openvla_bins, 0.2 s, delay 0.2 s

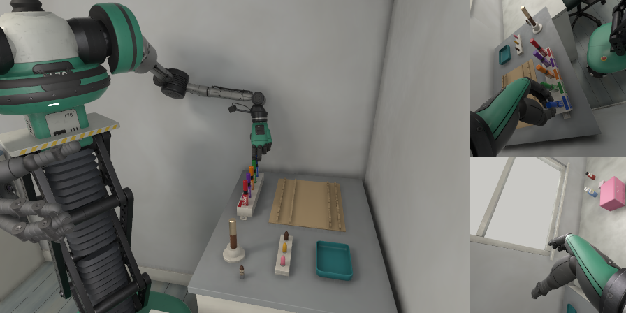R -218 26 382, 97 -25 5, 21 66 -72, 96, tips 15 -12 123, 21 106 124, 4 106 125, -13 107 122, -28 104 102. L 85 0 1180, 4 75 66, -1 -66 75, 7, tips 19 -36 124, 23 -62 126, 6 -55 124, -10 -41 57, -22 -41 52. Base. Camera 610, -4 -91 -42

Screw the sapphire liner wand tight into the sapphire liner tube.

128 128 128 128 128 128 255 128 128 128 128 128 128 128 128 128 128 128 128 128 128 128 128 128 128 128 128 128 0 127 128 128 128 127 128 128 128 128 128 128 128 128 128 128 128 128 128
